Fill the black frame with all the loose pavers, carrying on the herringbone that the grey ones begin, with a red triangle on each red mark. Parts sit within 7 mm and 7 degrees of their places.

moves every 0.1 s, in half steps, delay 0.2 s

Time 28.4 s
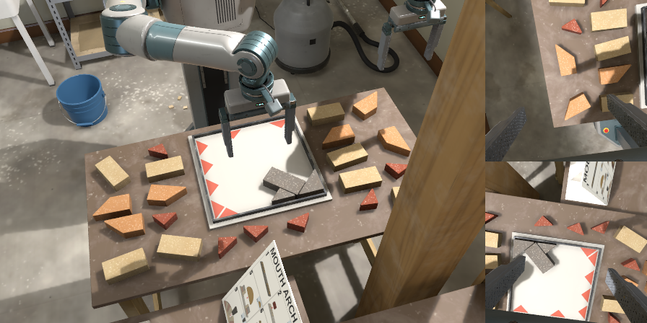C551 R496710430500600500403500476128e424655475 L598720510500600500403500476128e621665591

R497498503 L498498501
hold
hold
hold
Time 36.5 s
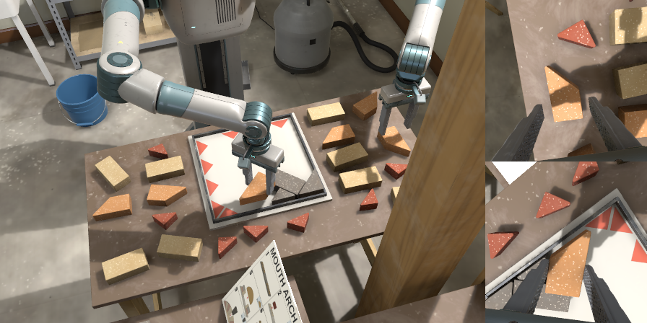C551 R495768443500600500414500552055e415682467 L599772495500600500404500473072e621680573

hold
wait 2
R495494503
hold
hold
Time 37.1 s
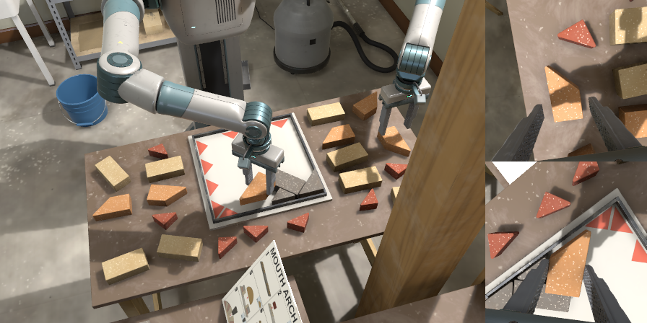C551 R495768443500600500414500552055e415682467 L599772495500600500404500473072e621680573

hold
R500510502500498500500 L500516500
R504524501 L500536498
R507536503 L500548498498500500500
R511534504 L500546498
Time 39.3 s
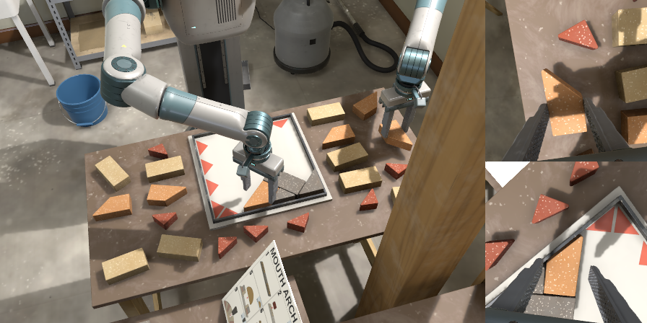C551 R493774441500600500419500559072e414684467 L599773494500600500404500472055e621681573

R358492410500582500500 L410476469500418500500
R356496410500582500500 L396488466500406500500
R358498412500582500500e430504505 L392492466500402500500e464480418
R365502418500578500500e442506505 L391496465500400502500e460478417
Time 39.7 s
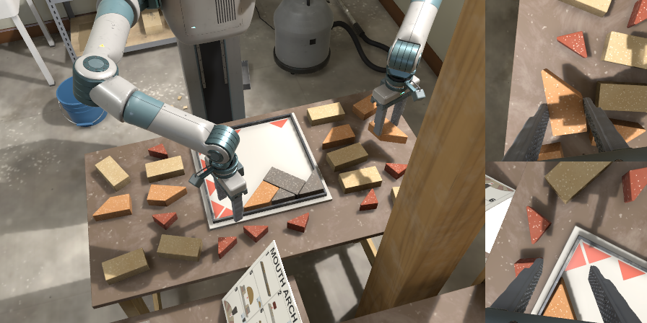C551 R472771426500600500452500588072e398683466 L589766490500600500419500442055e619677568

R376502424498572500500 L391496465500400502500
R403504441498554502500 L391496465500400502500
R434504461498538502500 L392496466500400500500
R465502481 L392496466498400500500e443486414
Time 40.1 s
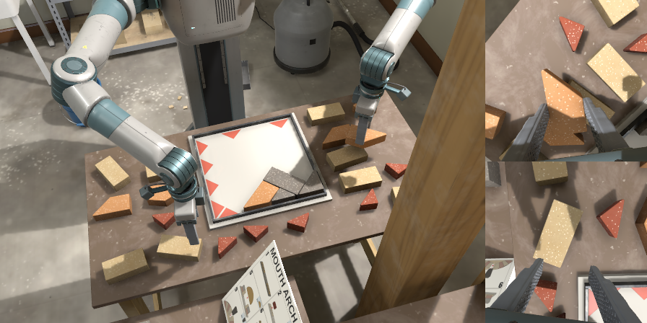C551 R448772411500600501498499600072e386683467 L570766484500600500465500406055e612673554

R485500493500508500500 L392496466498400500500e439486415
L392498466498400502500e432484416
L394500466500402502500e428488417
L398502467500406502500e429490424
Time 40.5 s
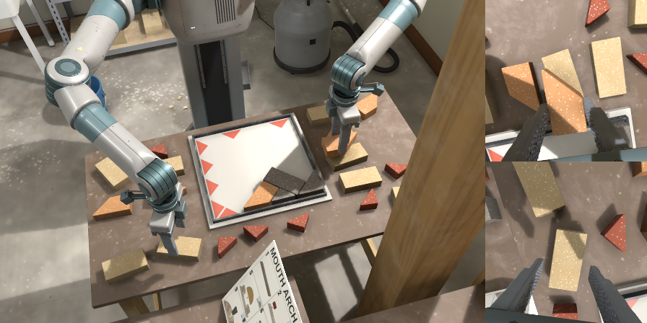C551 R440772406500600500515500599072e383684467 L552766478501600500524500403055e603670540

L406504468498414500500
L427504478498434500500
L452504487498454500500
R499496504 L474500495500476502500
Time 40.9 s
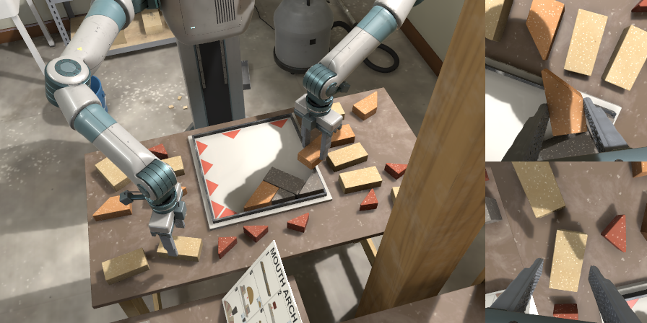C551 R440772406500600500515500599072e383684467 L534767471500600500573500431055e591668526

L490498500500488502500
hold
hold
hold
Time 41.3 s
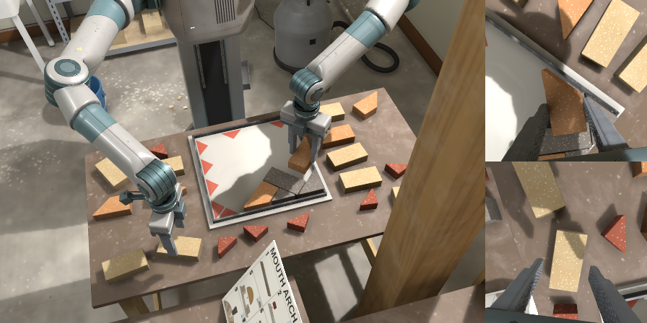C551 R440772406500600500515500599072e383684467 L528768469500600500585500448055e587668522

hold
hold
R501498504
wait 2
R502498502
hold
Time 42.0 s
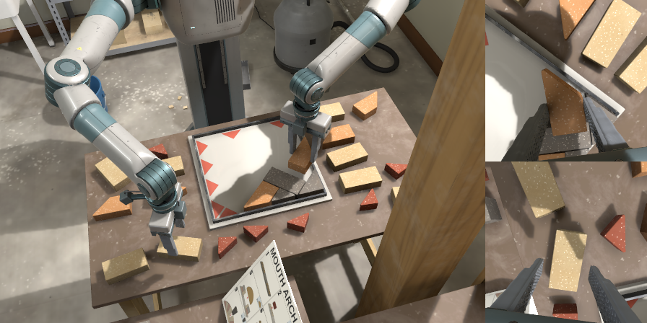C551 R440772406500600500515500599072e383684467 L528768469500600500586500448055e587668522

hold
hold
R497516504 L502512498
R497536506498502500500 L503526494500502500500
R497548506 L504538491
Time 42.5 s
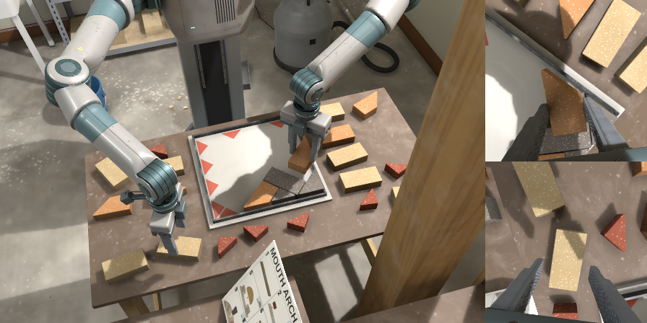C551 R440772406500600500515500599072e383684467 L528768469500600500586500448055e587668522

R499546506 L502534488
R499532504 L504530491
R499520504 L503524494
L504516499
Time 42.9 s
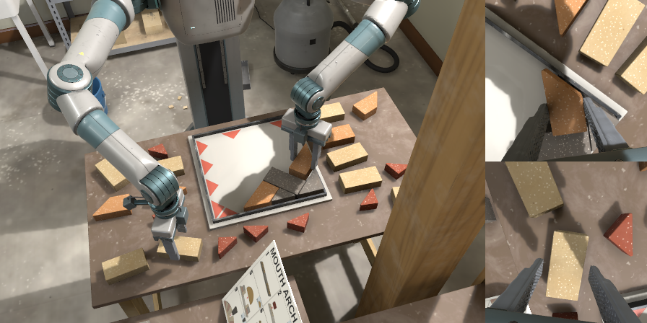C551 R440780407500600500516500599072e383688467 L528774467500600500585500448055e586672521

R500500502500500500460 L502508500500500500513
R500498502500500500460
R500498502500500500460
R500498502500500500490
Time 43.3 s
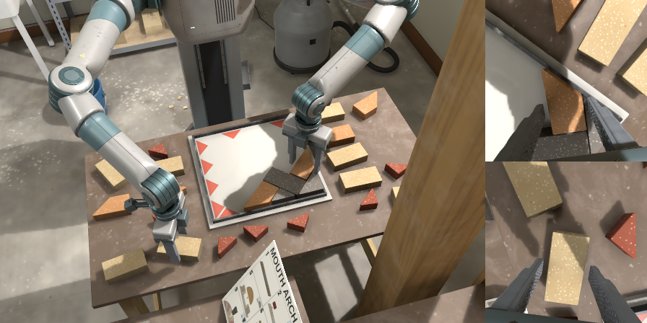C551 R440782407500600500516500599059e384690467 L529777467500600500585500448068e586674520

R500498502500500500490
R500498502500500500490
R500494502 L500496502500500500504
R500476502 L504490501
R499454504 L511480498500504500500
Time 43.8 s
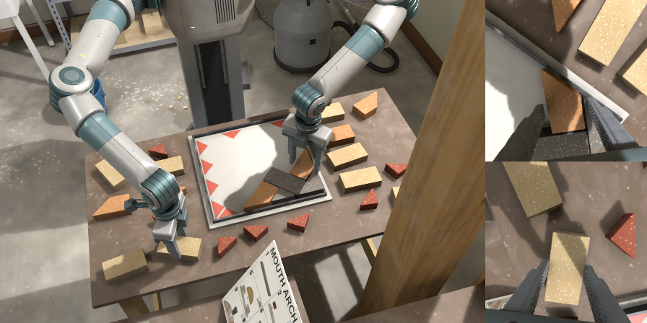C551 R440782407500600500516500599055e384690467 L529777467500600500585500448068e586675520

R503432505498498500500 L534474490500512500500e510486512
R508424514498494500500 L562470483500524500500e521492520
R523430529500484500500 L601474470500536500500
R544442549500472500500 L627478461500548500500
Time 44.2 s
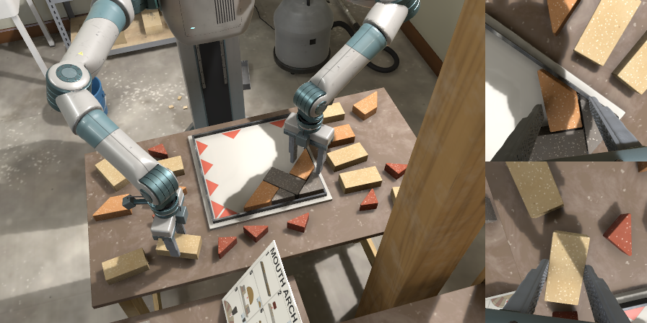C551 R440777407500600500515500599055e383687467 L531775466500600500584500445072e587673521

R568462574500456502500 L645486454500554500500
R586478593500442502500e525480499 L651490453498556500500
R596488607502434500500e535484496 L651494453498556500500
R599492612502432500500e546488494 L651498453498556498500
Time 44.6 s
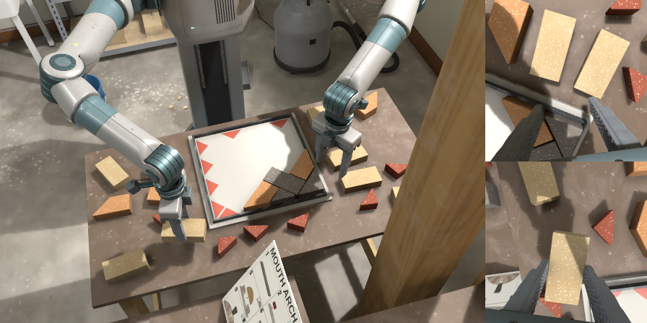C551 R446767413500600499501501600055e382680468 L550771459500600501567501426072e594674527

R599496614502432500500e554490494 L650500451498556498500
R599498612502432500500 L647502452498556498500
R597500612502432500500 L641502453498554498500
R598500610502434498500 L630504459498550498500
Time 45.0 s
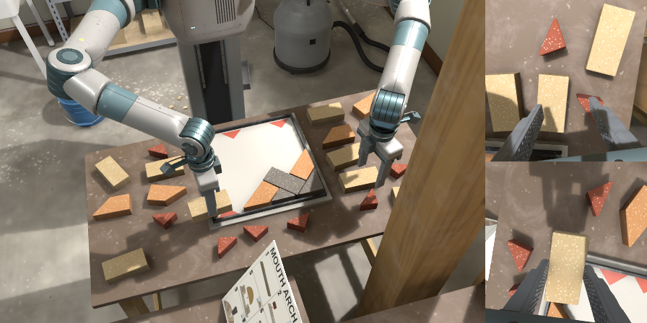C551 R463766432499600499462501592055e388677467 L576771451499600500539501408072e598680530

R592504607500436498500 L598504467498538498500
R584504597500442498500 L565504480498526498500
R563506577500454500500 L532500490
R543504553502470500500
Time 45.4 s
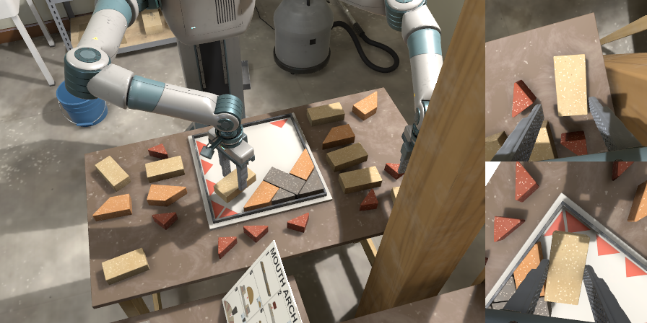C551 R480767450500600499429500570055e399677467 L600772443499600500511501401072e595686527

R521500528502484500500 L500496500
hold
hold
hold
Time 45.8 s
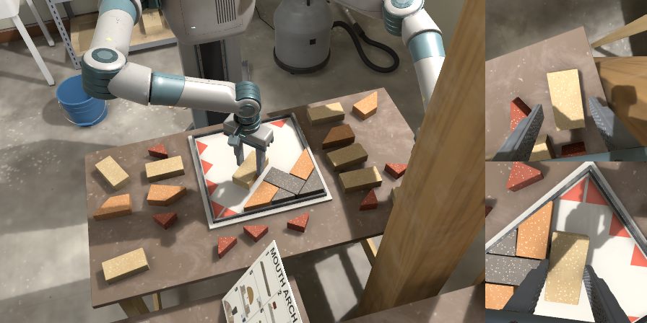C551 R489769461499600500415499552055e407678467 L604773442499600500505500400072e594688526

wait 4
R496496501 L495496503
hold
hold
hold
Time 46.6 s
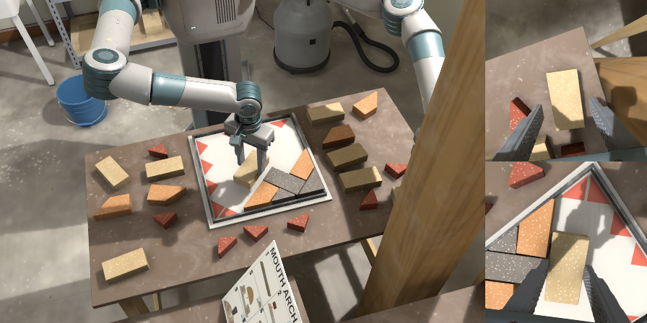C551 R489769461499600500414499552055e408678467 L604773441500600500505500400072e594688525

R500508502 L498514502500502500500
R502522500498500498500 L498532502
R506534499e513522498 L497546504
R507536497e514522499 L498544502
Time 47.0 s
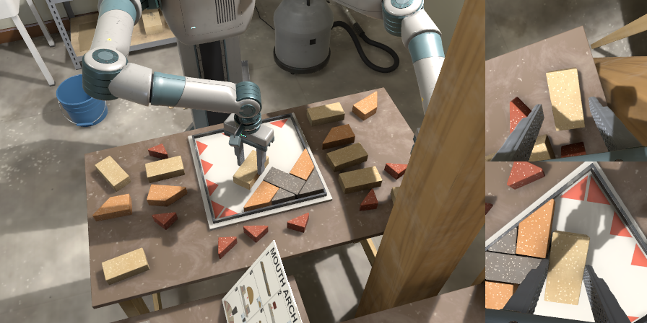C551 R489769461499600500414499552055e408678467 L604774441500600500505500400072e594688525

R505530497 L498530502
R502522498 L497518504
R500512500
R498506502500500500513 L497498504500500498460
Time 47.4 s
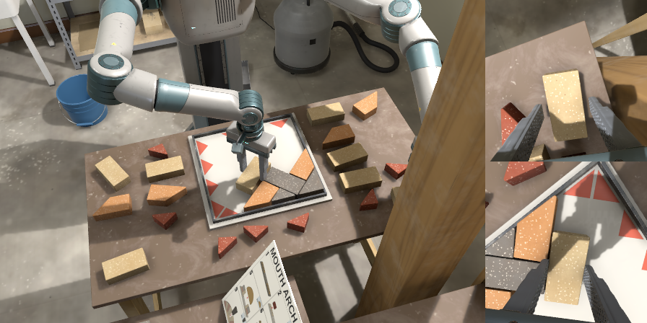C551 R491776460500600500414500552055e409682466 L604781441500600500505500400072e593693524

R498500502 L497496504500500498460
L498496502500500500460
L498496502500500500490
L498496502500500500490
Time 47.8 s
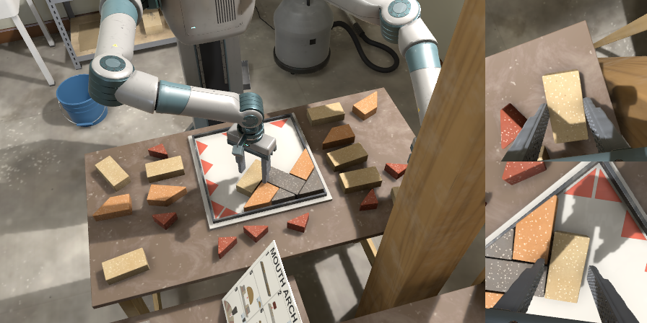C551 R491777460500600500414500552068e410683466 L604782442500600500504500400055e593693524

L498496502500500500490
R498498502500500500504 L498494502
R494490499 L498476502
R487482493500502500500 L495452503
R468472478498506500500 L493432505
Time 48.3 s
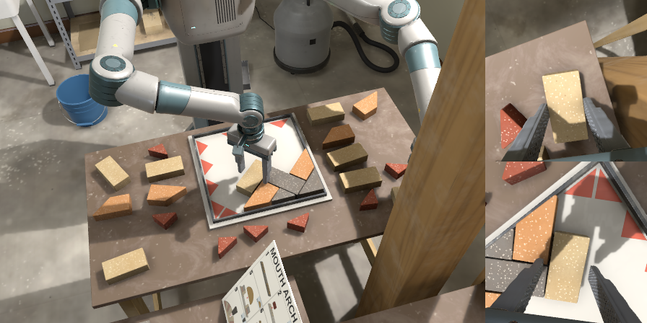C551 R491777460500600500414500552072e410683466 L604782442500600501505501400055e592693524

R442470461498512500500 L484422507498502500500
R412472437500518500500 L463430515500506500500e506454511
R389478420500524500500 L436440525500512500500
R373484407500526500500 L401460539500518500500
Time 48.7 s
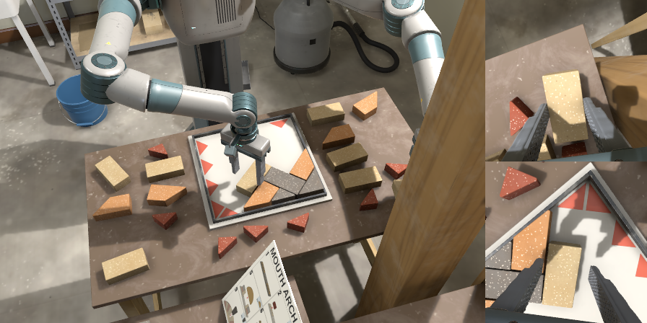C551 R485773456500600499417500555072e405681466 L603772442500600500504500400055e594688526

R367490404500528500500e405502509 L377476548500522500500
R368494402500528500500e415506511 L361488556500524500500
R370496402500528500500e424506512 L357492557502524502500
R368498402500526500500e430510513 L355496556502524502500
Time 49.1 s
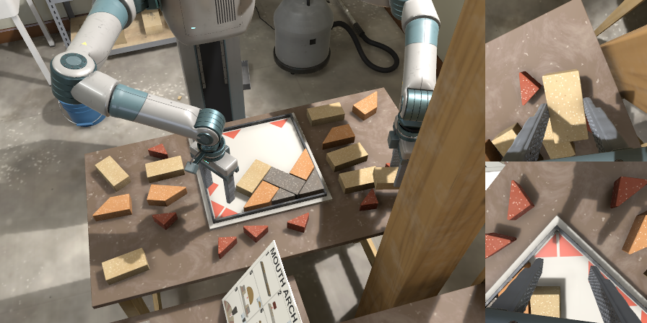C551 R464771440500600500426500568072e388680467 L586766448501600499493500400055e598680531

R368500402500526500500 L355496556502526502500
R368498402498528500500 L353496556502526500500
R369498404498528502500 L353496556502526500500
R369498404498528502500 L353496556502526500500e462488462
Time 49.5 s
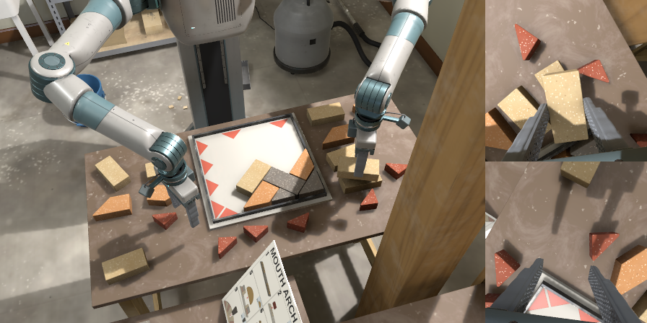C551 R442771422500600500438500579072e375681469 L562766457501600500479500402055e598676532

R371502405500526502500 L353496556502526502500e459490460
R376504410498526500500 L355498556500526502500e450488454
R389504418498524500500 L356500554500526502500e442492449
R414504437498518502500 L364504554500524502500e437496445
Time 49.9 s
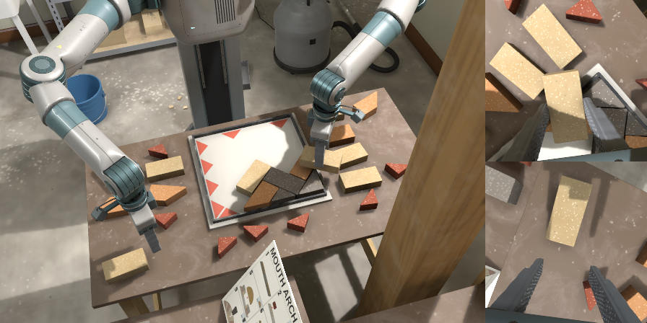C551 R419771405500600501452500588072e368684471 L537766467501600500464500407055e593673527

R441504456498512502500 L375506550502522502500e437500447
R471500478498506502500 L405506539502518502500
L436504529
L466500516500506500500
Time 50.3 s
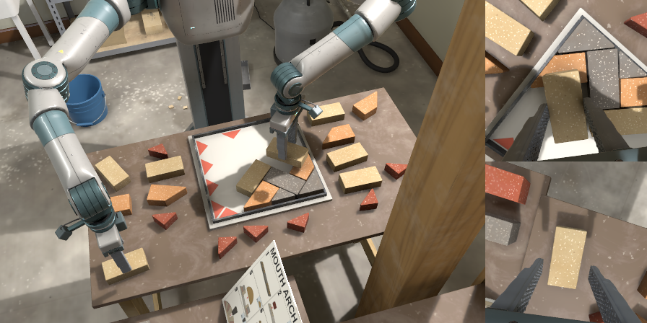C551 R405772394501600500461500592072e368688471 L514767475501600500451500413055e584671519

hold
L497496504
hold
hold
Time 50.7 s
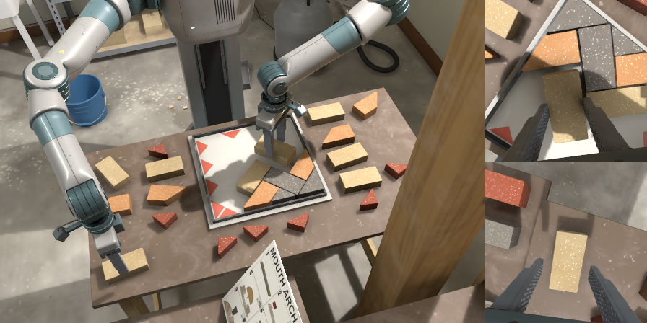C551 R404772394500600500462501592072e369688471 L508768478501600500448500415055e578671515

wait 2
R503496505 L504496503
hold
L504498503
R504498503
L502496502
hold
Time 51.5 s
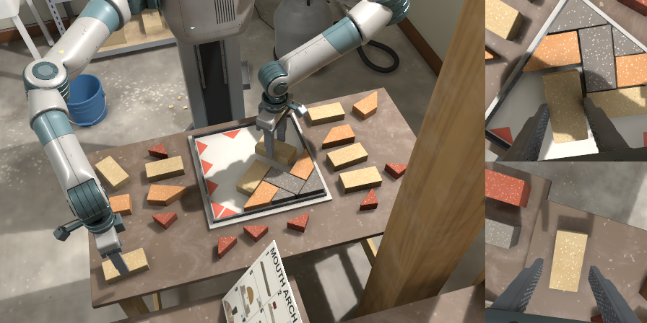C551 R404772394500600500462501592072e369688471 L508768478500600500448500415055e579672515

R499498504 L502496502
R499514506 L502508498
R499534508 L501522494498500502500
R499546508502502502500 L502534490
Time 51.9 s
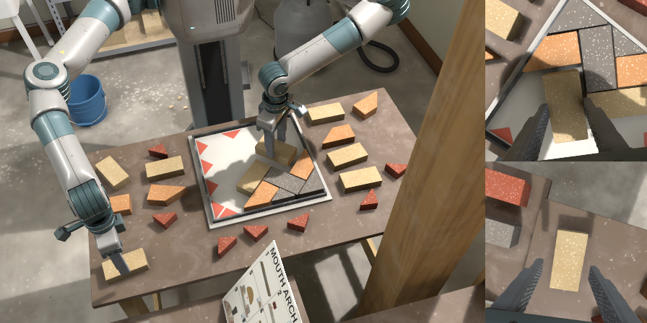C551 R405773394500600500462501592072e369688471 L508768478501600500448500415055e579672515

R499546506 L502536488
R501532504 L502532488
R499520504 L504524491
L503514494
